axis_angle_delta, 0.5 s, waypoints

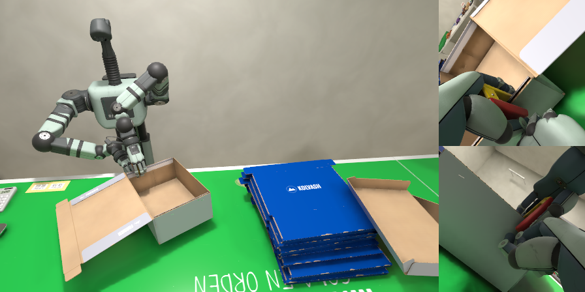R 503 94 64, 52 41 -75, 72 25 65, 0, tips 29 55 86, 18 36 53, 4 35 56, -8 32 49. L 525 99 106, -5 1 -100, -94 -35 5, 28, tips 13 -23 103, 19 -64 105, 3 -64 104, -11 -57 101. Base. Camera 1448 274 766, -83 16 -53, 20 98 -1

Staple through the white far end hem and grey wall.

right position: -1.9 -0.5 0.2; rotation: -0.17 0.98 -0.03 0.8; thumb: 0.0 0.0 0.0; index: 0.0 0.1 0.3; middle: 0.0 0.0 0.0; ring: 0.0 0.0 0.0
left position: -0.2 -0.2 -0.1; rotation: 0.17 -0.95 -0.25 0.6; gripper: 1.3; thumb: 0.5 -3.4 -1.7; index: -0.3 2.4 -0.8; middle: 0.1 1.2 -0.3; ring: 0.0 -0.1 0.1
base: 0.0 0.0 0.0
